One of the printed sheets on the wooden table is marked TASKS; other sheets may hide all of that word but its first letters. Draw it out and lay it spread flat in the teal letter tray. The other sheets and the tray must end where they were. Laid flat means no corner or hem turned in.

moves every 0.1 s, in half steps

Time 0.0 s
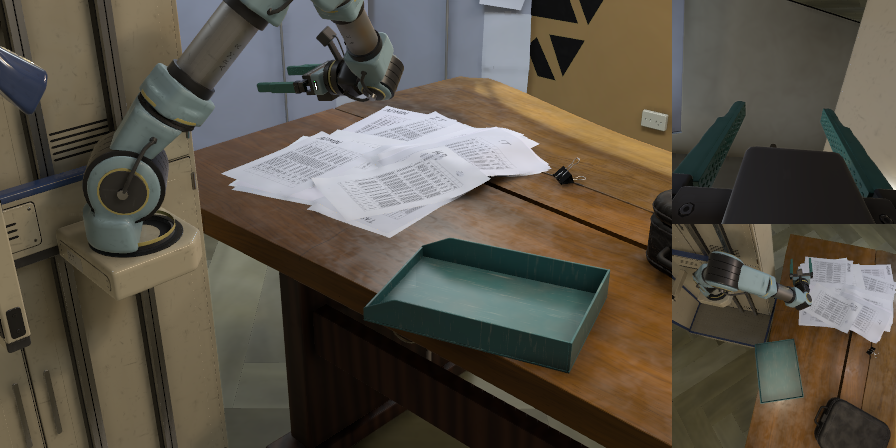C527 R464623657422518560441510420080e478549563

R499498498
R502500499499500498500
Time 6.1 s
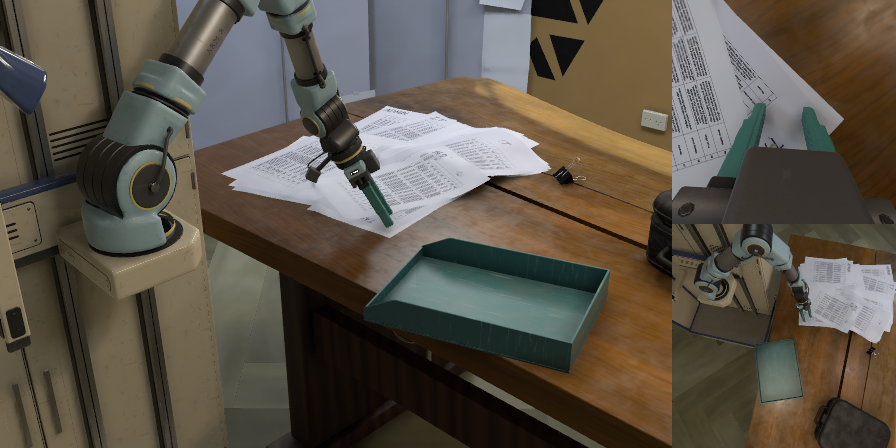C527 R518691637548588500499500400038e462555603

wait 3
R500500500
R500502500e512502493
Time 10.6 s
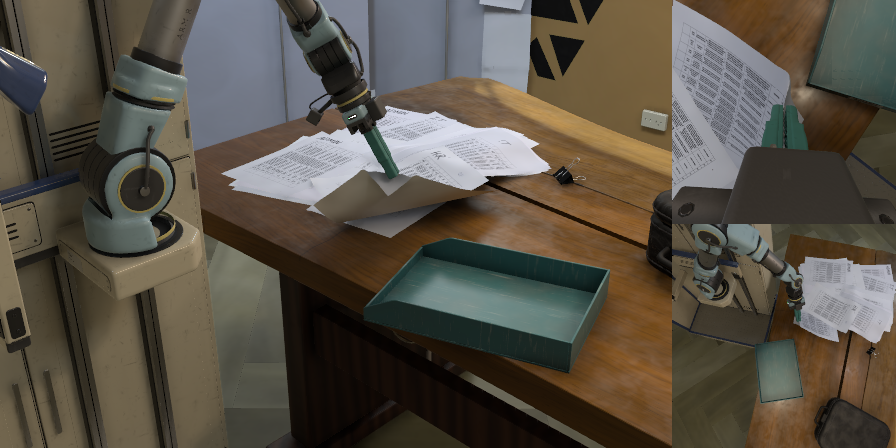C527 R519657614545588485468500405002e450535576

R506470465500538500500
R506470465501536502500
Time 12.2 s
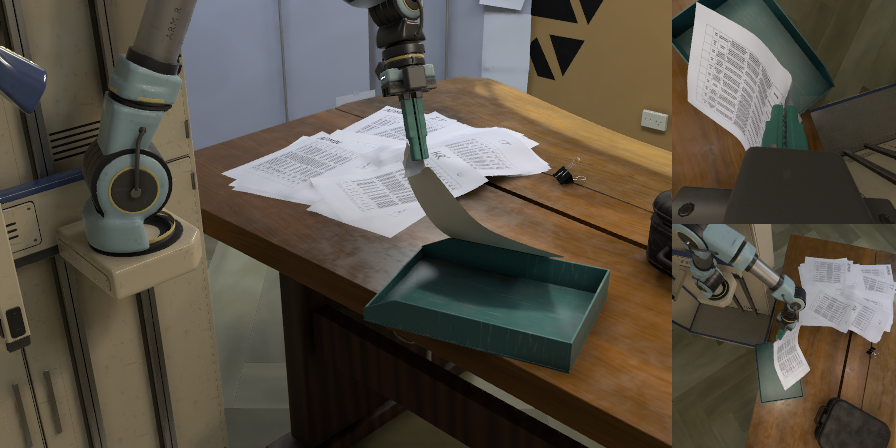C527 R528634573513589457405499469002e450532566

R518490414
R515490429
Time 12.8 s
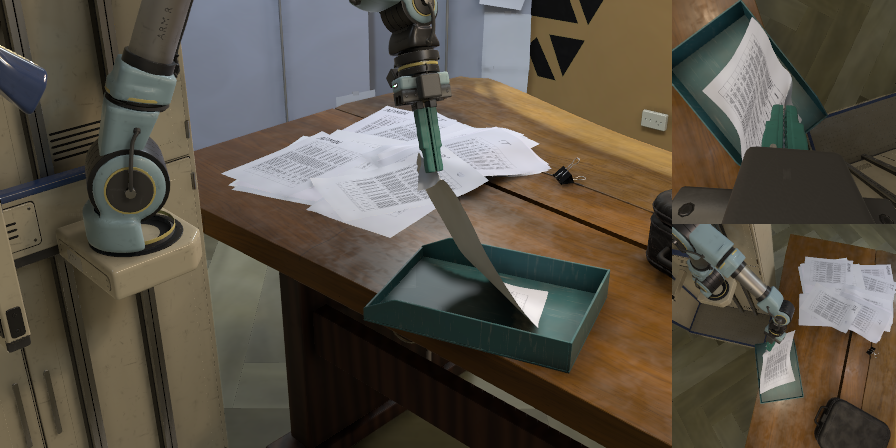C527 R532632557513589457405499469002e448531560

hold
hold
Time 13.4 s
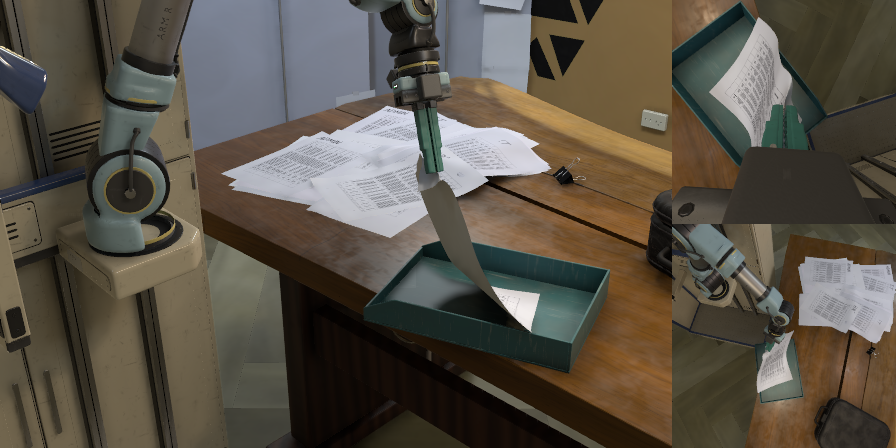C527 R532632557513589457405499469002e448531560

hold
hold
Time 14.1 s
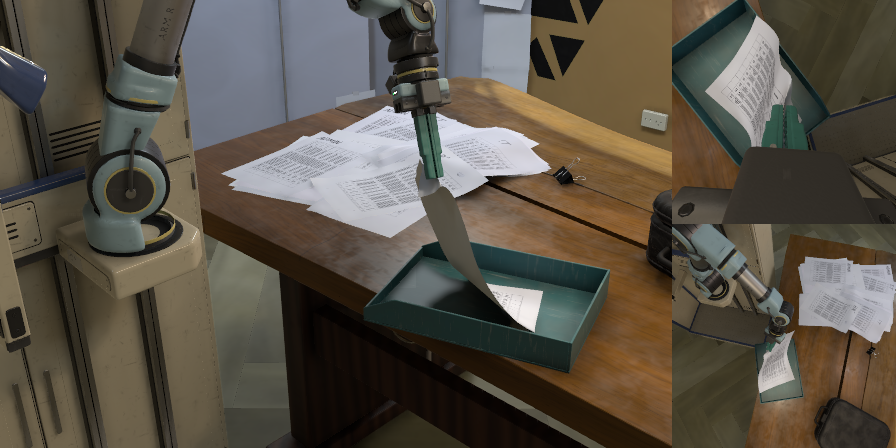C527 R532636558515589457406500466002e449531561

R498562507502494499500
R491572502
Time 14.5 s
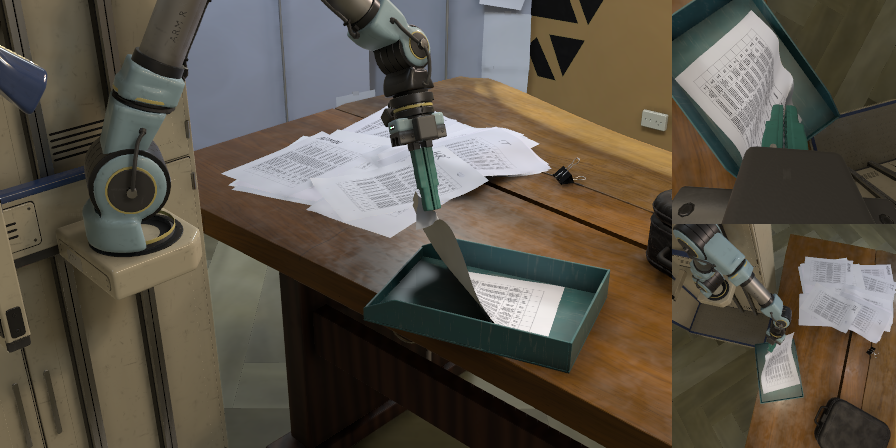C527 R530651559516589458406500465002e456534564

R472570489502506499500
R472566489502506499500
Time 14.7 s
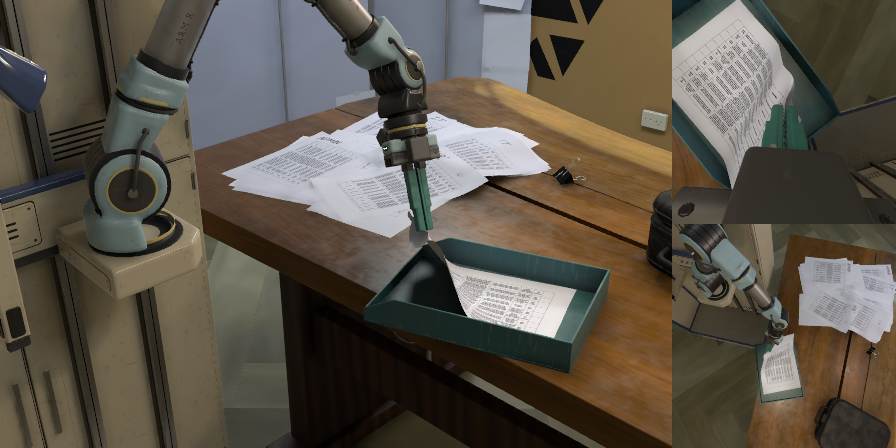C527 R527659557515589458406500467002e458536565

R472558489503508500500
R471552492501508502500e525516506
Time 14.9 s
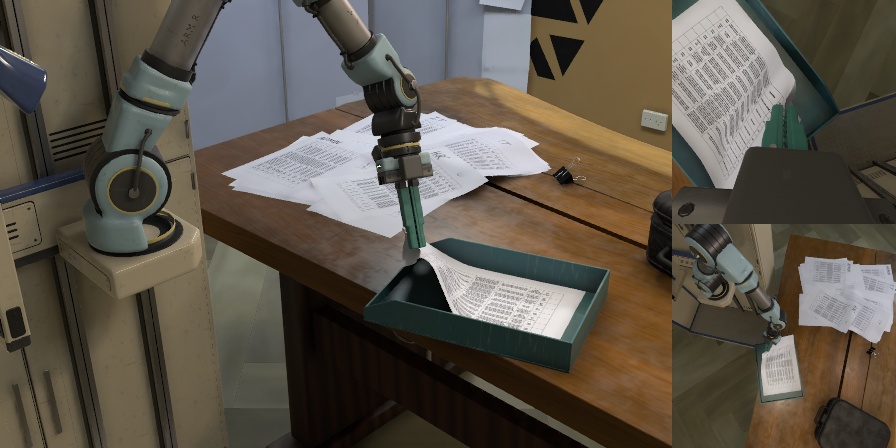C527 R524666556514590458405501470002e461538567

R471550492500506500500
R472550493500506500500
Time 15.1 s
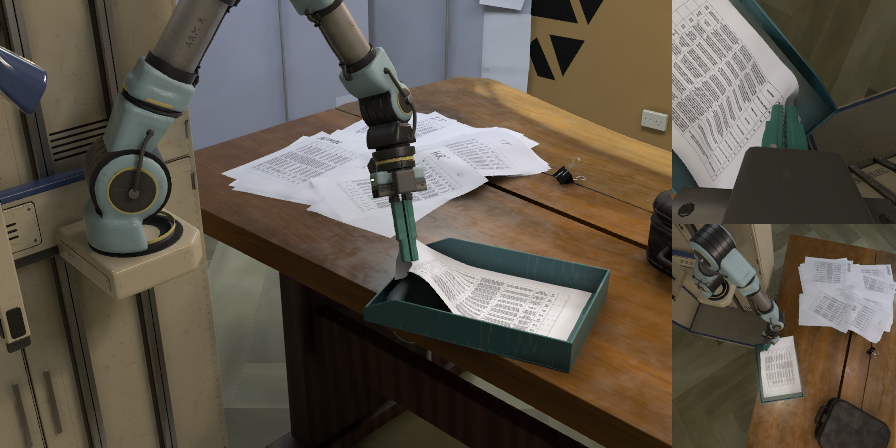C527 R521671555513590458404500472002e464540568

R476546495
R485542494503504500500
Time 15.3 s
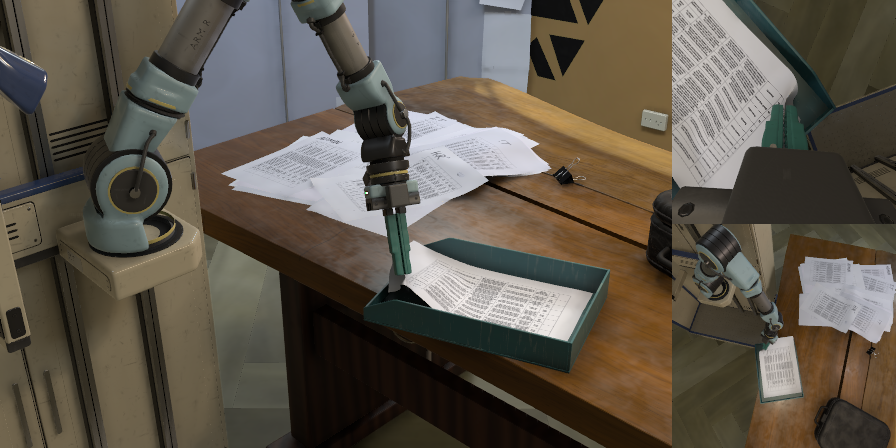C527 R519677555512590457404500473002e466542570

R497538492
R507534492500502500500
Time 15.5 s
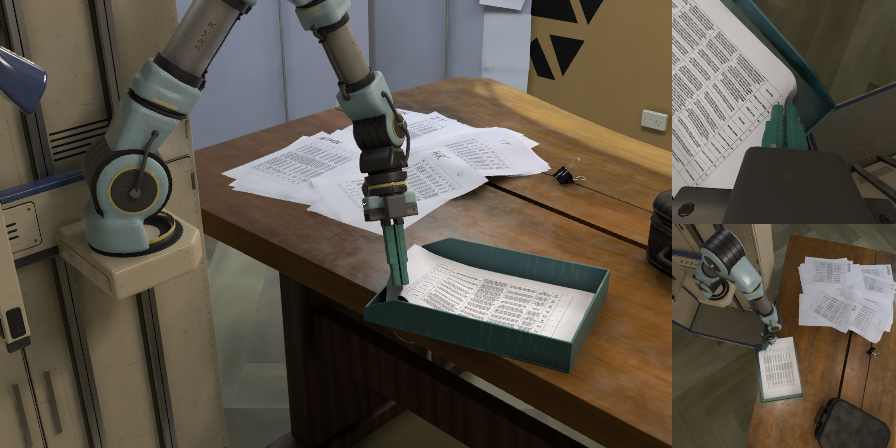C527 R518681554511590458403500475002e469544571

R511530494
R514526495
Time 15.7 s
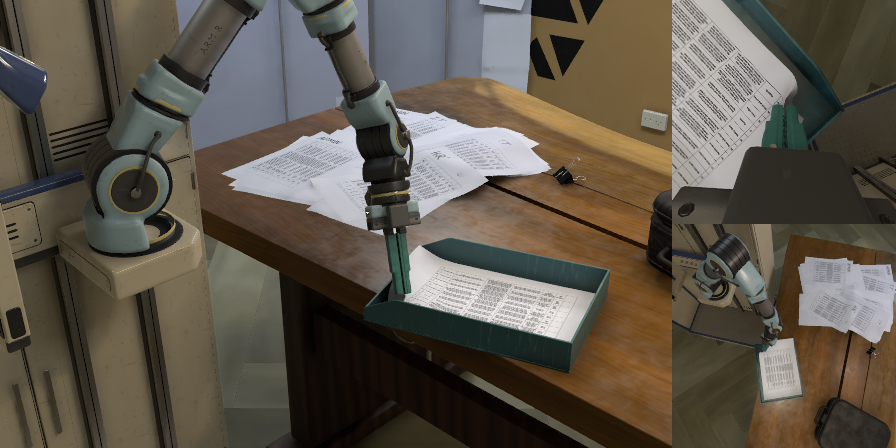C527 R519685553511590458403500475002e472546573

R514520495
R509516496
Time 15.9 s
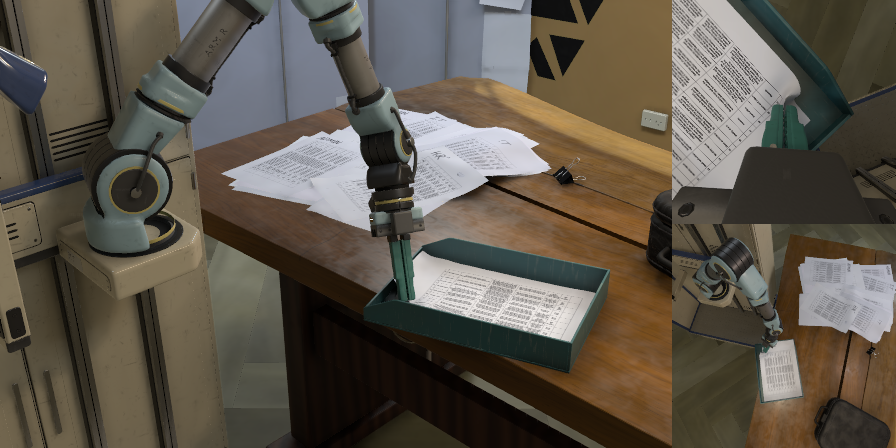C527 R521687553511590458403500475002e475548574

R503508498
R502502499
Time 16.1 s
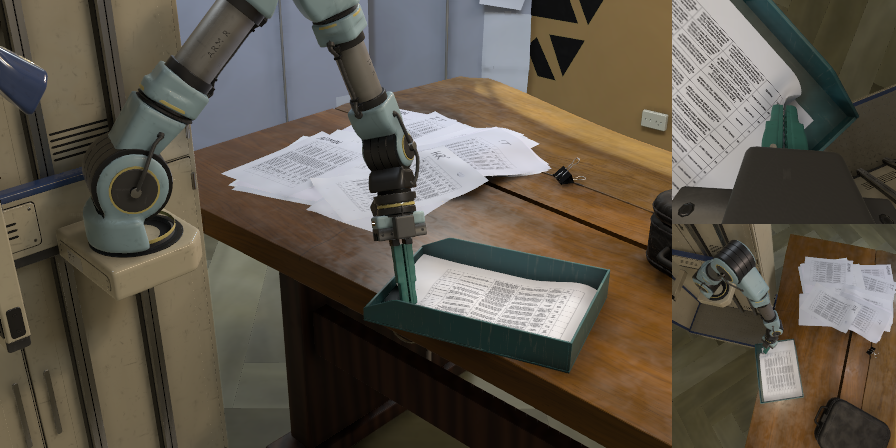C527 R521689553511590458403500475002e476549574

R500498500499500498500
hold
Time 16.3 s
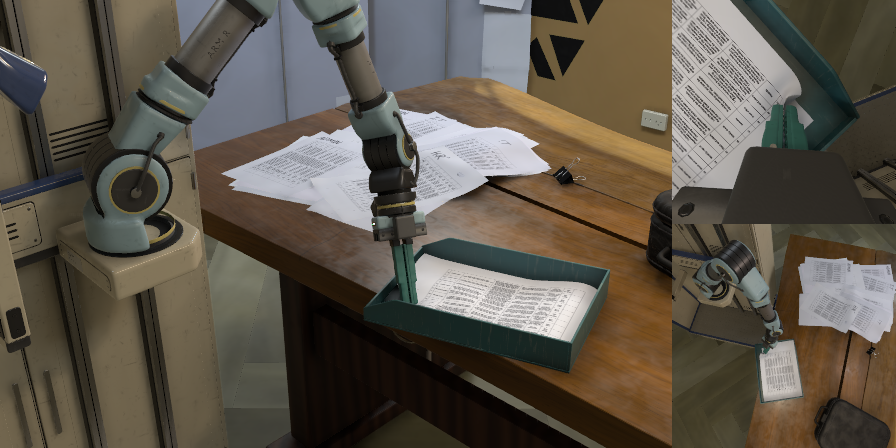C527 R521688553511590457403500475002e475549575

hold
hold
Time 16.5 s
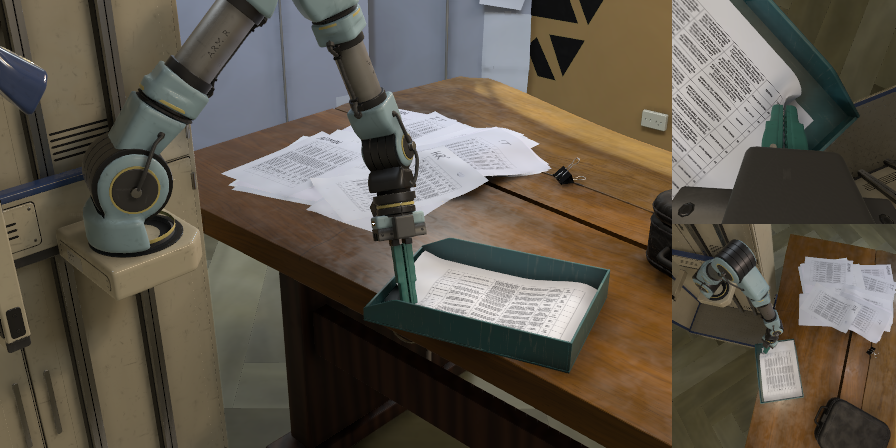C527 R521688553511590457403500475002e475549575

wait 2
R499500498
R496504498
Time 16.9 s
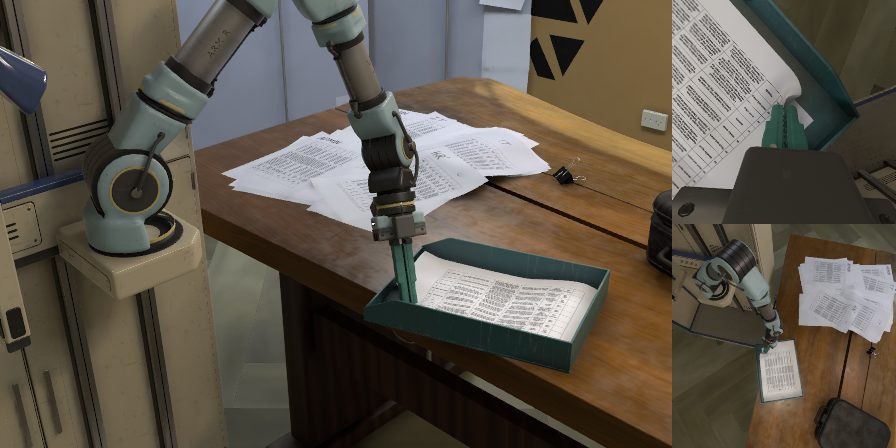C527 R521688553511590457403501475002e475549575

R493506498
R493508498
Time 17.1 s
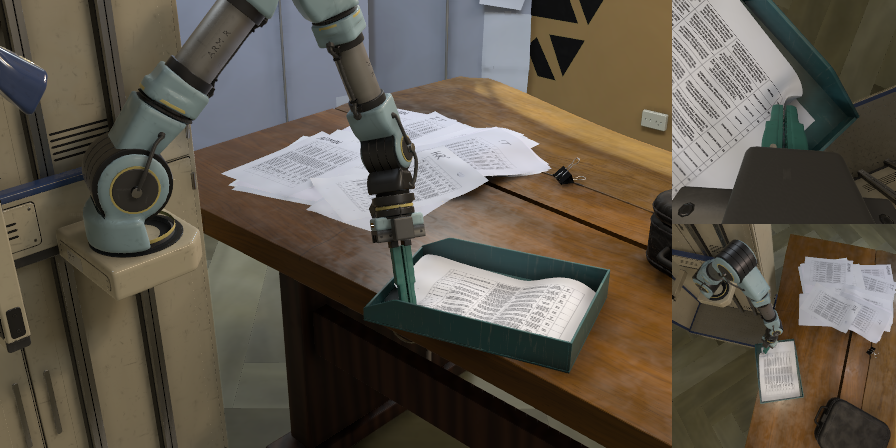C527 R521689552512590457403501475002e476550575

R493508498
R494510499
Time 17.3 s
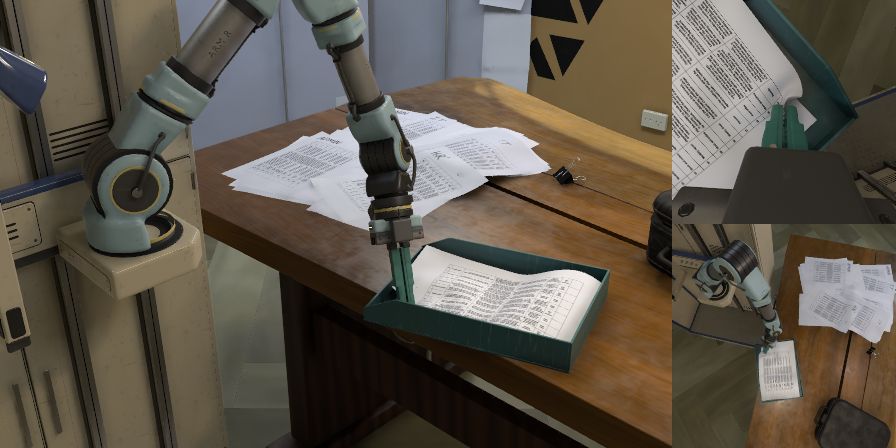C527 R520690552512590457403501475002e476550576

R500498500
R500498500
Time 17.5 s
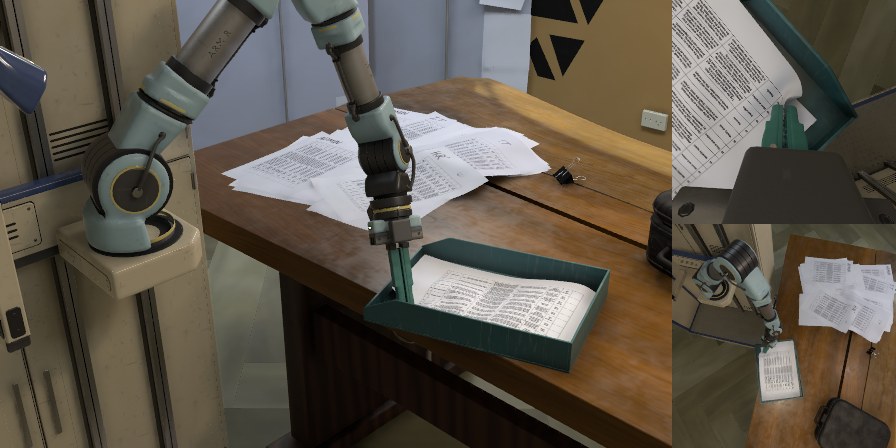C527 R520690552512590457403501475002e476550576

hold
hold
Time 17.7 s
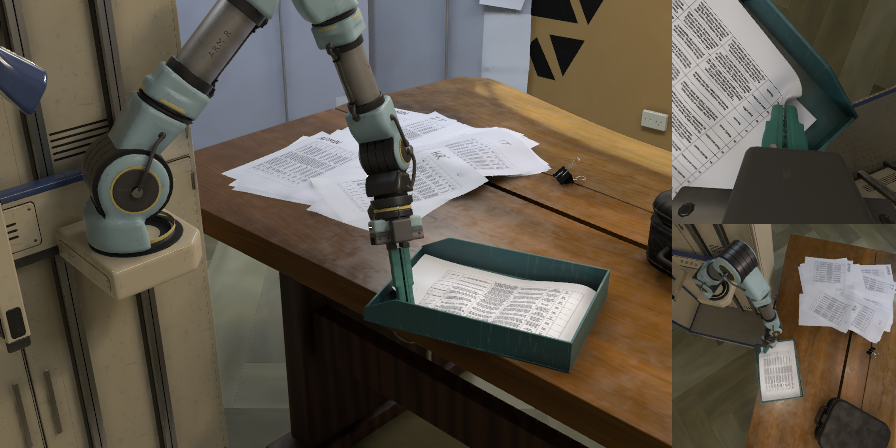C527 R520690552512590457403500475002e476550576

hold
hold
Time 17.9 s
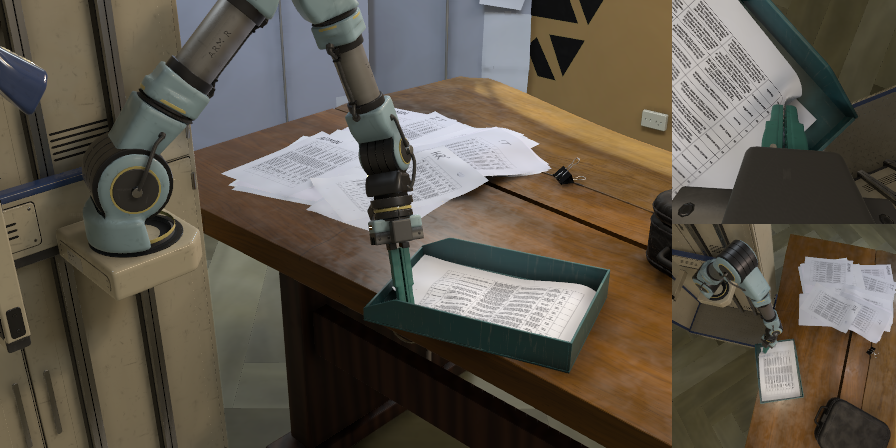C527 R520690552511590457403500475002e476550576

R494502499500500500510
R489504498500500500516
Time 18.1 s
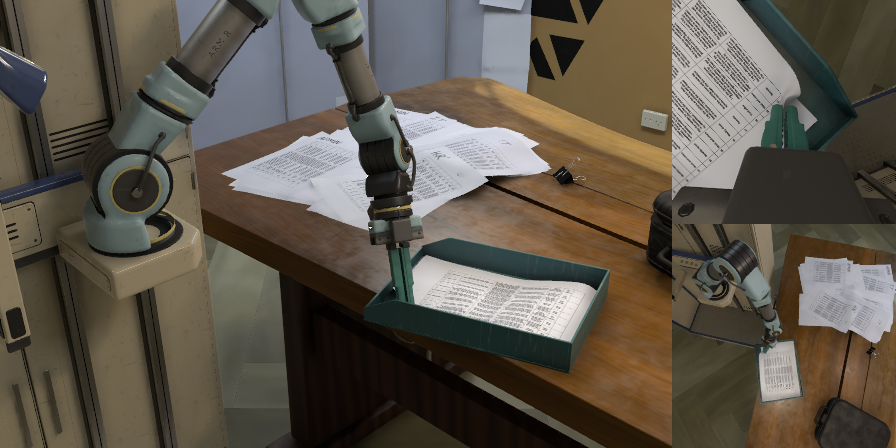C527 R520690552511590457403500475007e476550576

R489502498
R492502496500500500508
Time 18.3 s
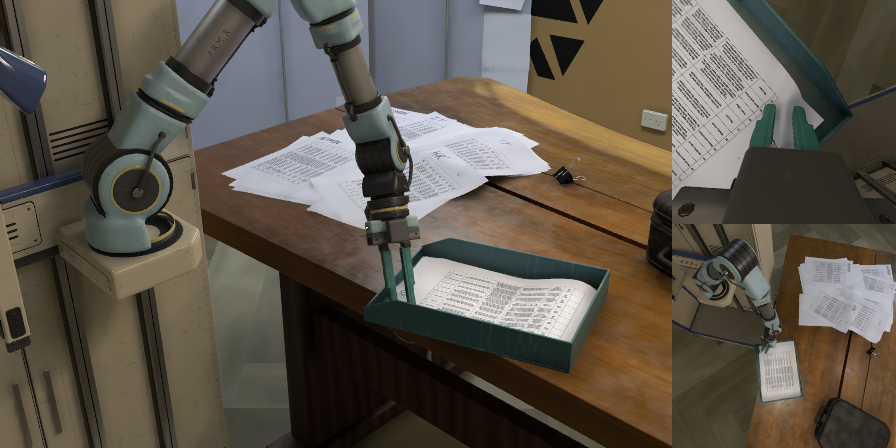C527 R519690552512590457403501475018e475550577

R494502495
R493502498501500502506
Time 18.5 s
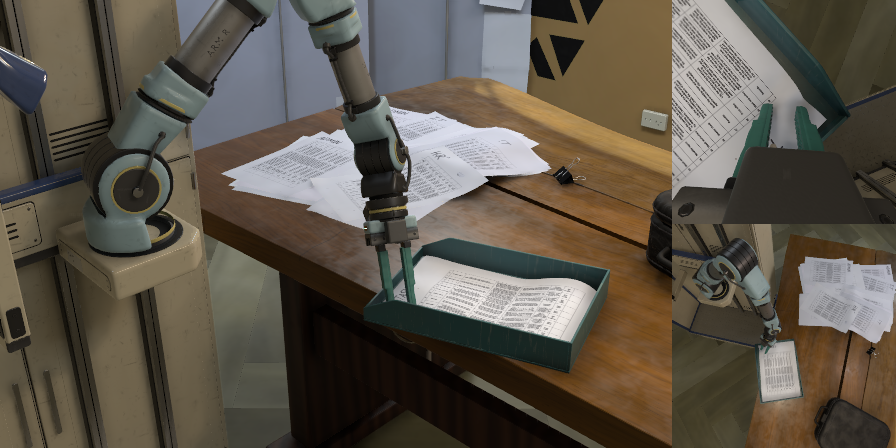C527 R518690552512590457403501475023e475550577

R493502498
R492500496500500500500
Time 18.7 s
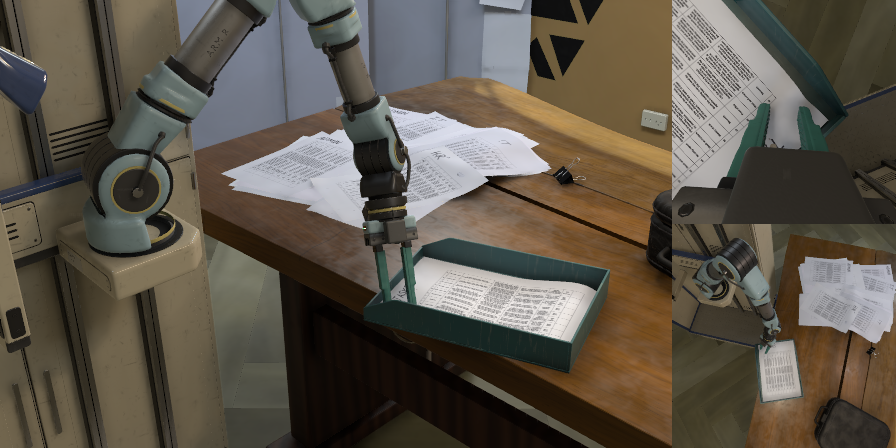C527 R518690552511590458403500475029e475550576

R495488496
R497470500
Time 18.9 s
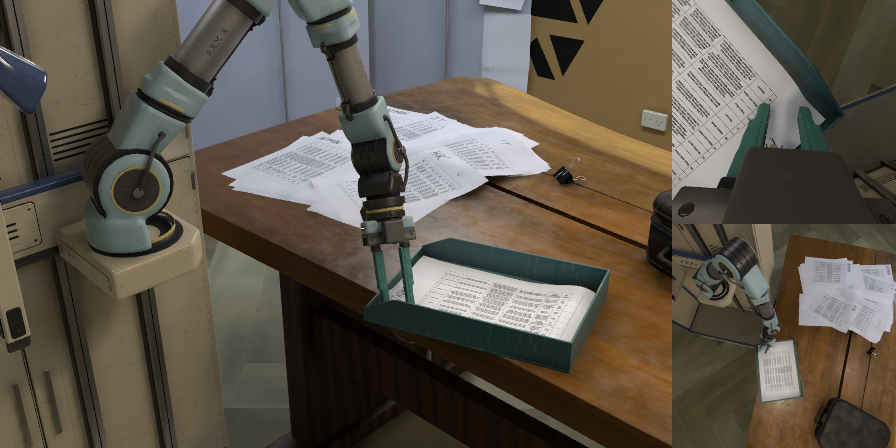C527 R517689552511590457403500475029e474549576

R498442504
R497418510500500500531
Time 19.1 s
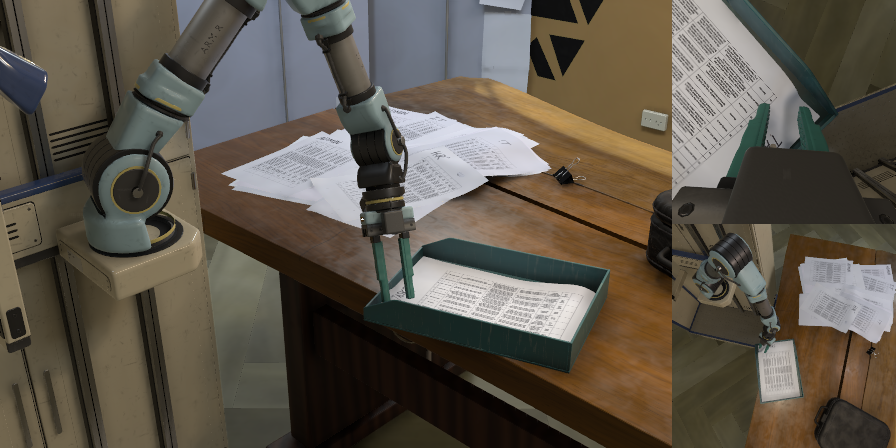C527 R517684552511590457403500475029e470545573

R494402519
R492400529500500500540
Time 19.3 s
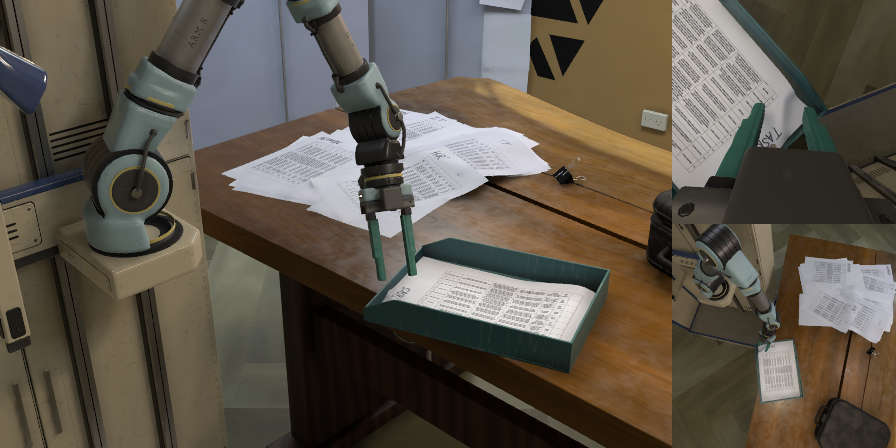C527 R517673554512590457403501475044e462539570

R490416533500500500536
R490438530
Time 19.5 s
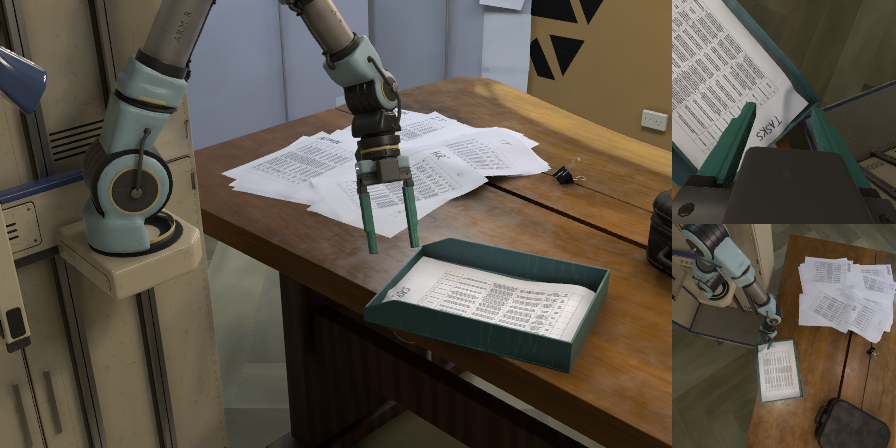C527 R515664558512590458403501475062e455535567

R493466518
R498488507
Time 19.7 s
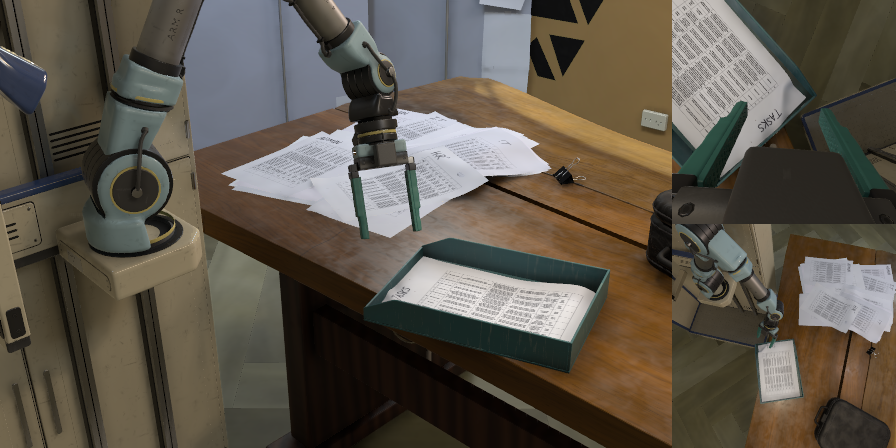C527 R515659560512590457403501475080e452533566

hold
hold
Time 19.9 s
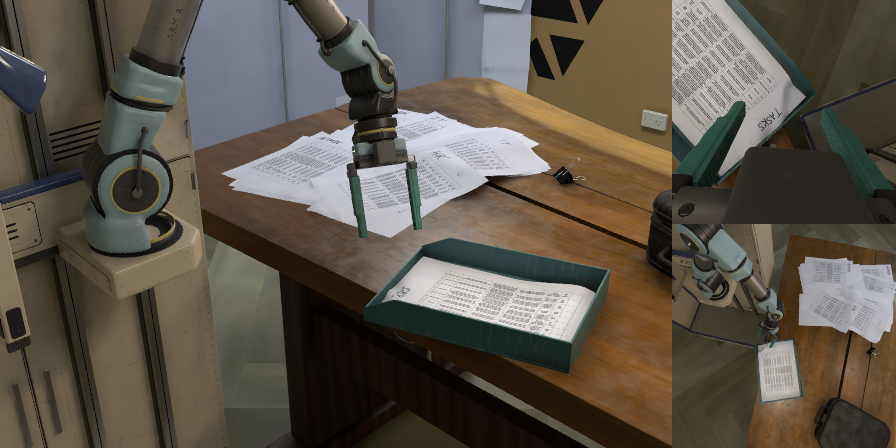C527 R515659560512590457403501475080e452533566

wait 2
R502498499
hold
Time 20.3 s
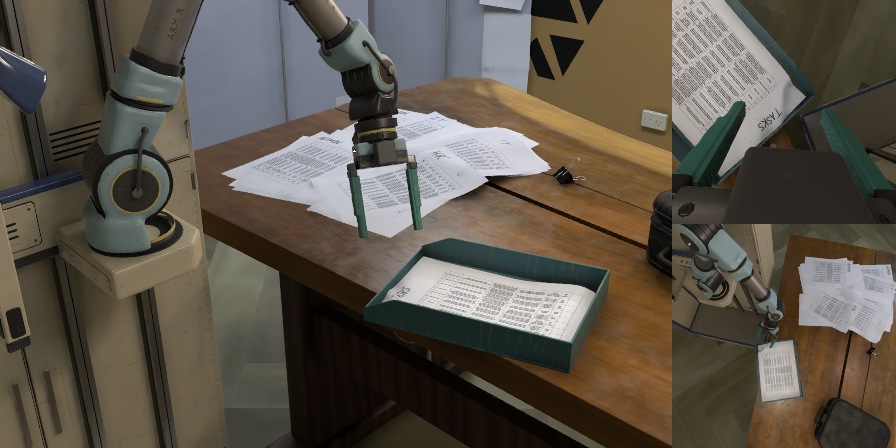C527 R515659560512590457403501475080e452533566

R500500497
hold
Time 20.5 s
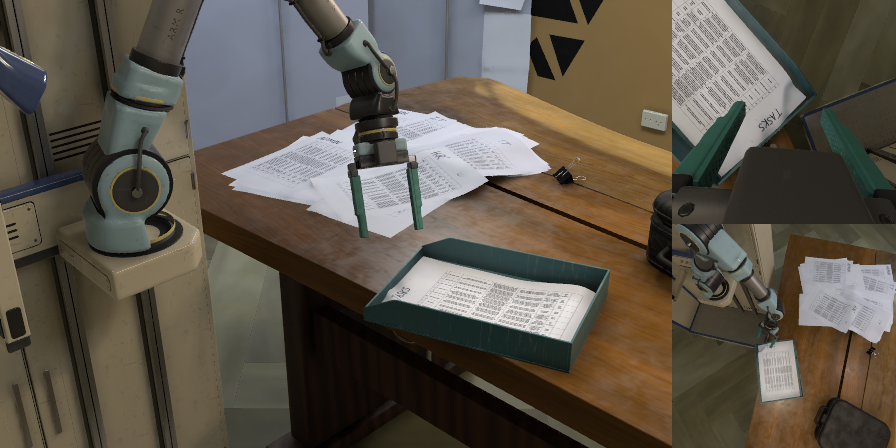C527 R515659560512590457403501475080e452533566

hold
hold
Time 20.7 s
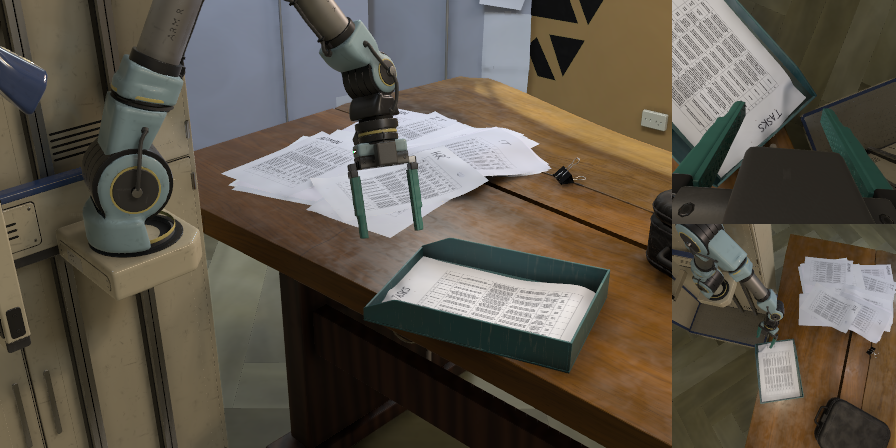C527 R515659560512590457403501475080e452534566

hold
hold
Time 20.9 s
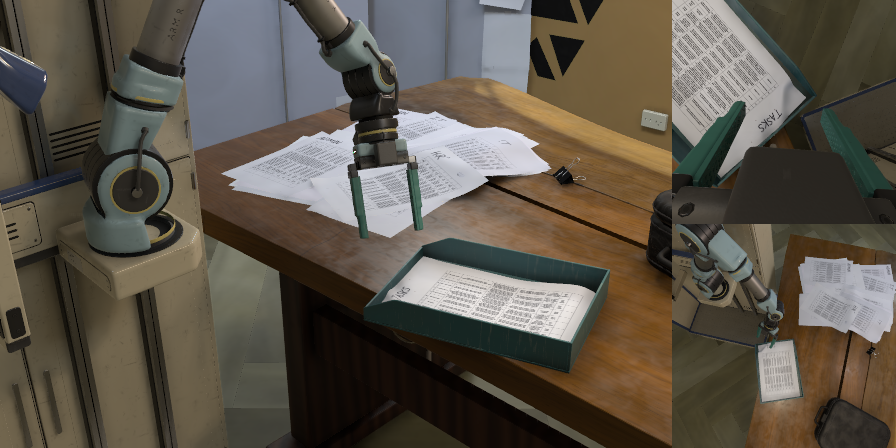C527 R515659560512590457403501475080e452534566

hold
hold
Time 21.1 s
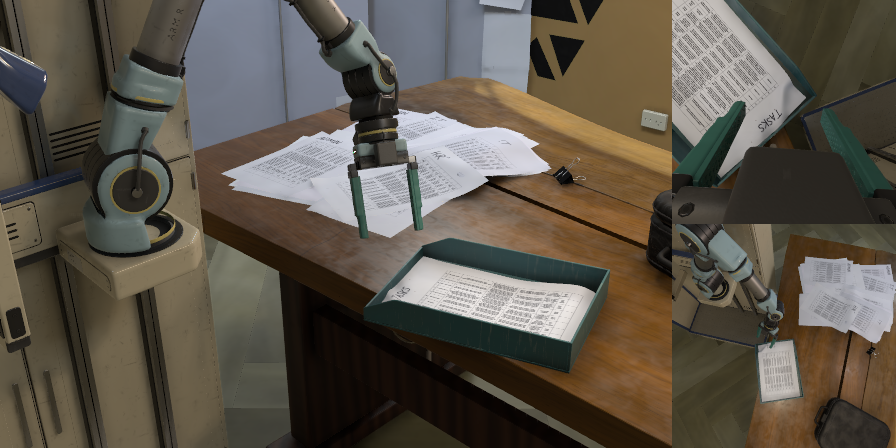C527 R515659560512590457403501475080e452534566

hold
hold
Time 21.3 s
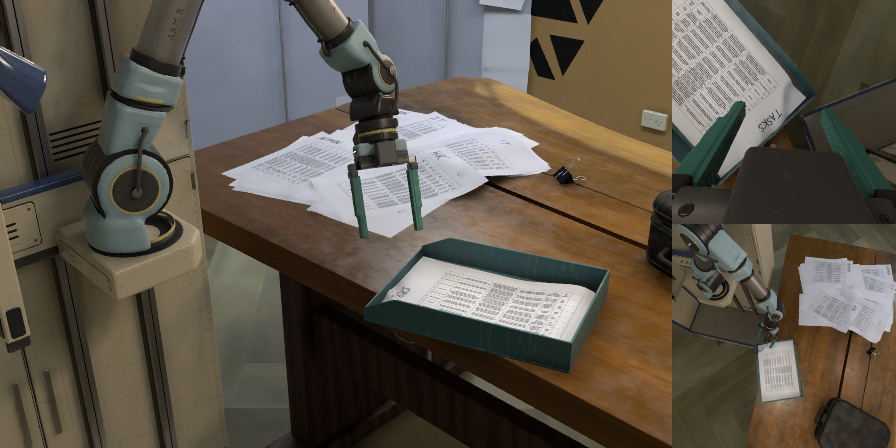C527 R515659560512590457403501475080e452534566

done
